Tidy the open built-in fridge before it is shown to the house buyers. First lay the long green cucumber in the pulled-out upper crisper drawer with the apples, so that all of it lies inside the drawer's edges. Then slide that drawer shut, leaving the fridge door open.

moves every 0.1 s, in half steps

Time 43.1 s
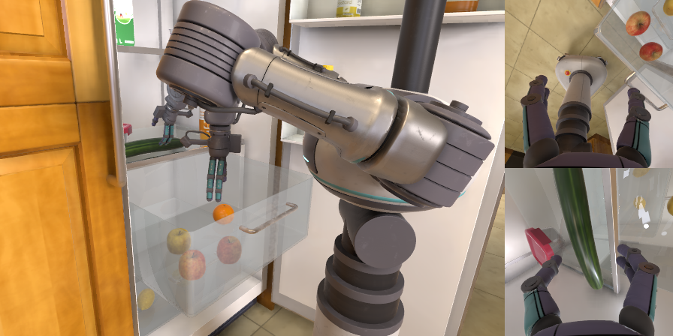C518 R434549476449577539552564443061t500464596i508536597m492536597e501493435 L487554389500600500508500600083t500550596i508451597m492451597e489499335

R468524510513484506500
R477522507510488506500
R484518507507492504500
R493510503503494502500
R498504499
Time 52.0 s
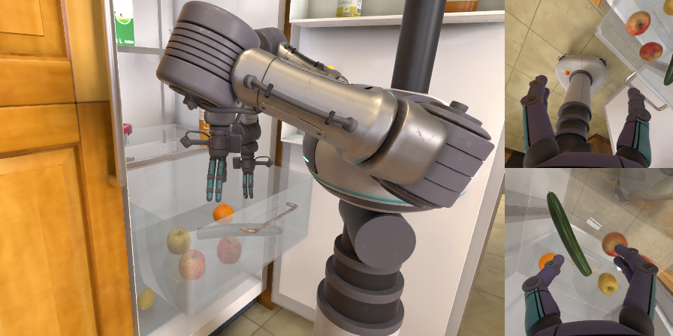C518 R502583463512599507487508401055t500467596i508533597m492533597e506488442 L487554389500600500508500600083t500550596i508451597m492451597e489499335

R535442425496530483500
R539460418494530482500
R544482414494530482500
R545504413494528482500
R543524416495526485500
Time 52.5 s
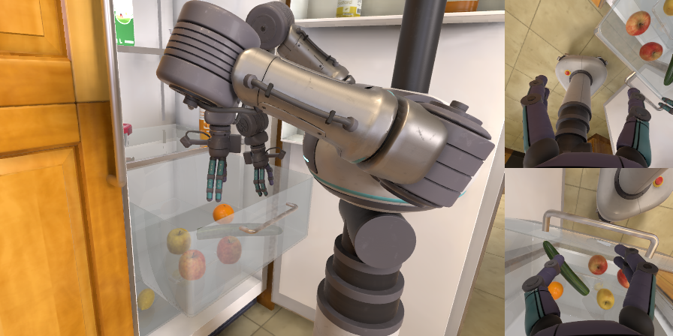C518 R513574441528596497461509408055t500467596i508533597m492533597e507480425 L487554389500600500508500600083t500550596i508451597m492451597e489499335

R541540424497524486500
R534554441497520489500
R524564461496516491500
R514562478497512493500
R509556489
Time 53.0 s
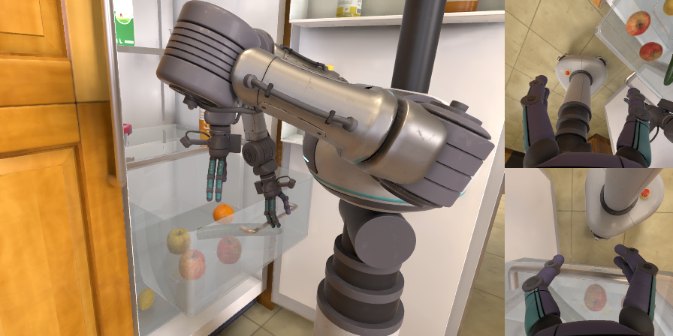C518 R521588427537592489447511416055t500467596i508533597m492533597e499494428 L487554389500600500508500600083t500550596i508451597m492451597e489499335

R505546496498504499500
R503536499
R502522501500502500500
hold
hold
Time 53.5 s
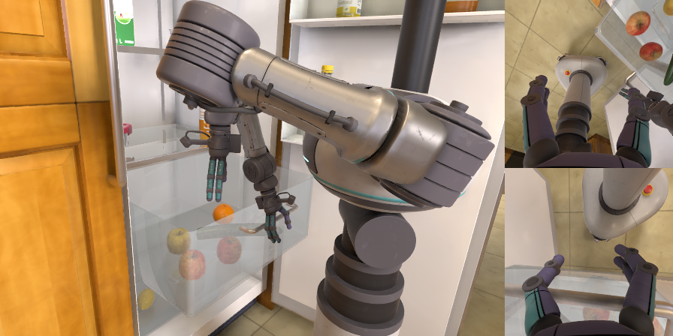C518 R522597426537592488445511417055t500467596i508533597m492533597e496502432 L487554389500600500508500600083t500550596i508451597m492451597e489499335

hold
R495498504
R489498507
R489498507
R491498506
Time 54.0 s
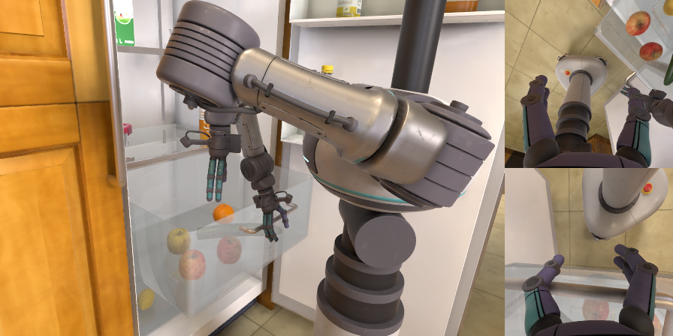C518 R521596427537592488445511417055t500467596i508533597m492533597e496502431 L487554389500600500508500600083t500550596i508451597m492451597e489499335

R489500510502500501500
R487500513502500504500
R479500518503500507500
R471500524503500507500
R465500530504500509500
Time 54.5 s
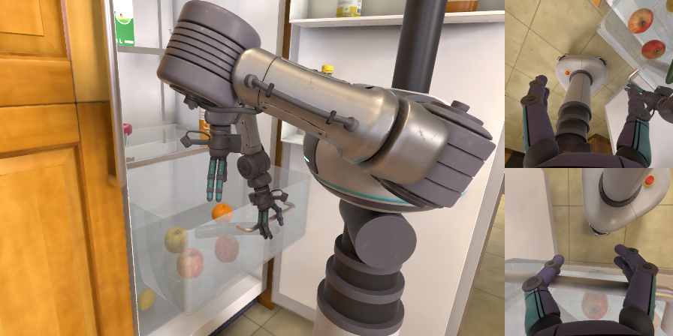C518 R517596430534594490446510416055t500467596i508533597m492533597e497501431 L487554389500600500508500600083t500550596i508451597m492451597e489499335

R461500532505502510500
R456498536506502513500
R454498540506502513500e502494504
R449498544505500515500
R443498547507500516500
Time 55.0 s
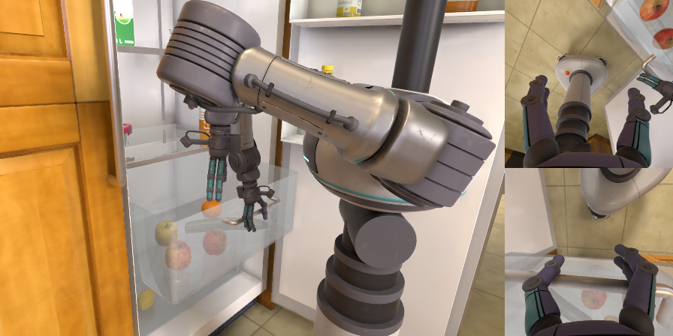C518 R506596439523597495446509416055t500467596i508533597m492533597e497500433 L487554389500600500508500600083t500550596i508451597m492451597e489499335

R438498551508500517500m500499499
R434498556509500520500
R430498560508500521500m500500499
R426498562510500522500
R427498560511498521500m500501500
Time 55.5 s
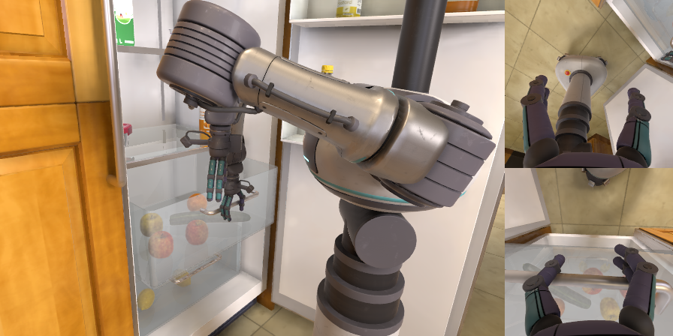C518 R489597453506600503445506417054t500467596i508533597m492532596e498501437 L487554389500600500508500600083t500550596i508451597m492451597e489499335

R432498556509498520500
R438498553507498519500
R440498550507498519500t500498499m500501500
R445498546507498516500
R450498542506498513500t500498500
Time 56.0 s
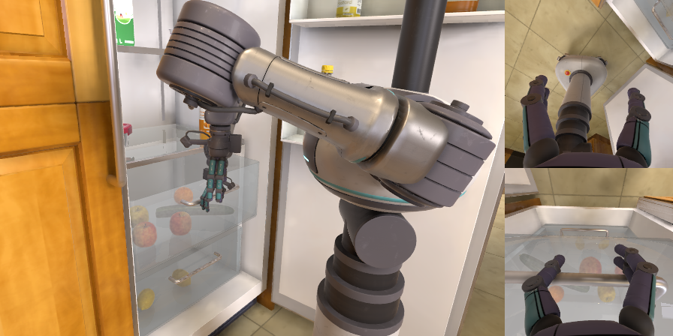C518 R474597465490599510445503417054t500467596i508533597m492533596e498506442 L487554389500600500508500600083t500550596i508451597m492451597e489499335

R457498539506498513500t500498500
R459498536506498513500
R465498530505498510500t500497500
R470498526504498509500m500501501
R473498524502498508500
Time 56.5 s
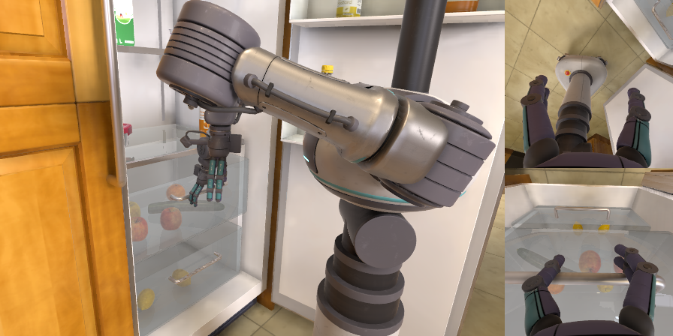C518 R465597473481597515445502417055t500467596i508533597m492533597e498511444 L487554389500600500508500600083t500550596i508451597m492451597e489499335

R478498519501498506500
R483498515
R487498513501498503500m500499500
R488498511t500497500
R491498511m500499499
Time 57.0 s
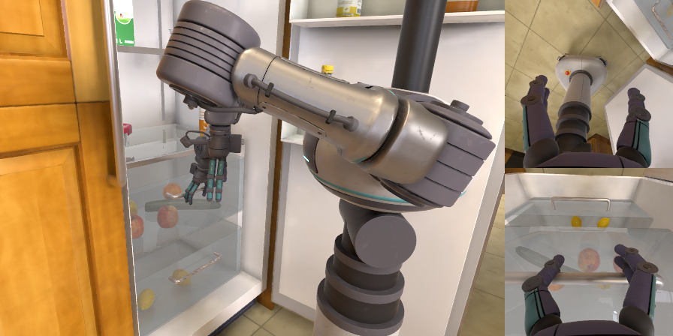C518 R461597476478596516445501417055t500467596i508533597m492533597e498513445 L487554389500600500508500600083t500550596i508451597m492451597e489499335

hold
hold
hold
hold
R510496495t500494500i500503500m500503500
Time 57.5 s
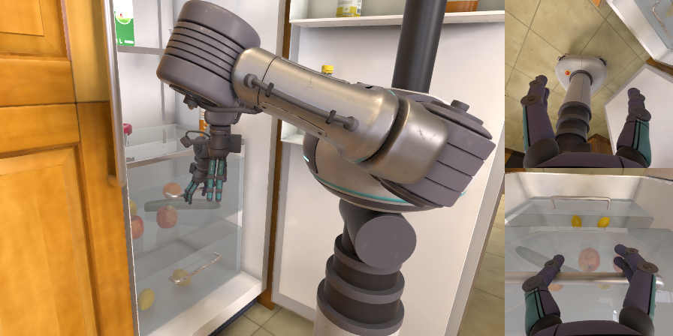C518 R461597476478596516445501417055t500467596i508533597m492533597e498514445 L487554389500600500508500600083t500550596i508451597m492451597e489499335

R526494481t500489499i500507500m500508500
R542490467t500487499i500510500m500511500
R549482460i500511500m500511500
R546478460t500493500i500511500m500510500
R541480464i500507500
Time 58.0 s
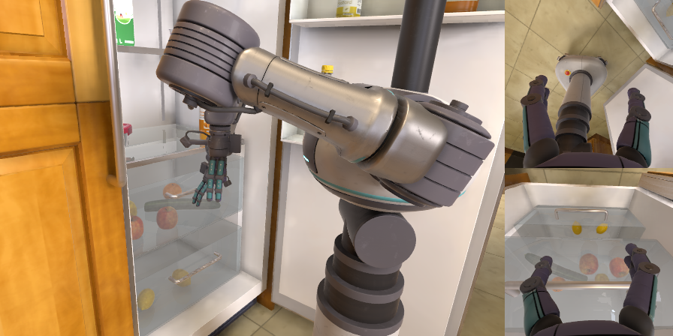C518 R470594469478596516445501416080t500453595i508544597m492545597e501502446 L487554389500600500508500600083t500550596i508451597m492451597e489499335

R534482472
R528484478
R517490487
hold
R500500500
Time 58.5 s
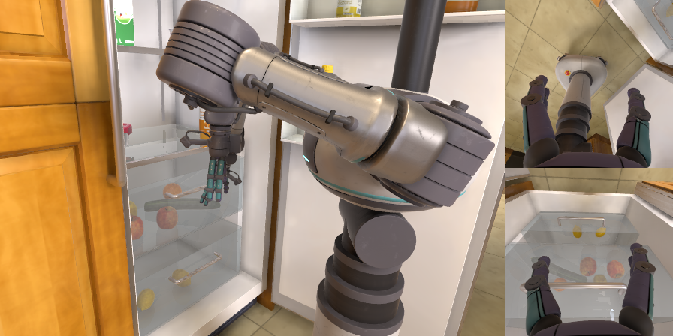C518 R477590463478596516446501416083t500450596i508549597m492549597e504497446 L487554389500600500508500600083t500550596i508451597m492451597e489499335

hold
hold
hold
hold
hold
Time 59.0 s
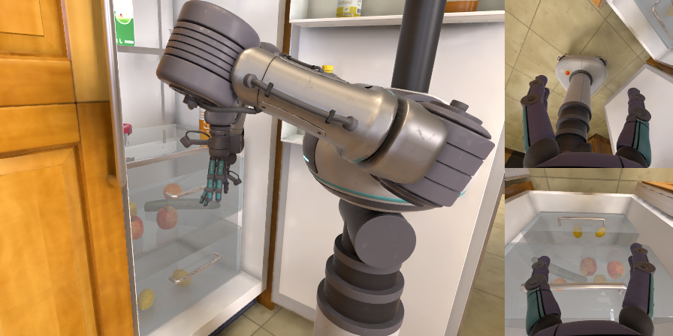C518 R477590463478596516446501416083t500450596i508549597m492549597e503497446 L487554389500600500508500600083t500550596i508451597m492451597e489499335

hold
hold
hold
hold
hold
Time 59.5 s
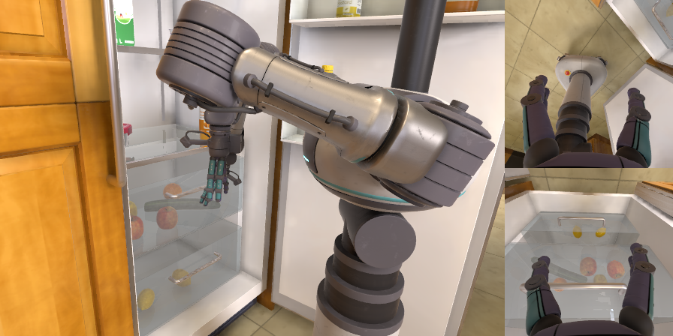C518 R477590463478596516446501416083t500450596i508549597m492549597e503497446 L487554389500600500508500600083t500550596i508451597m492451597e489499335

done
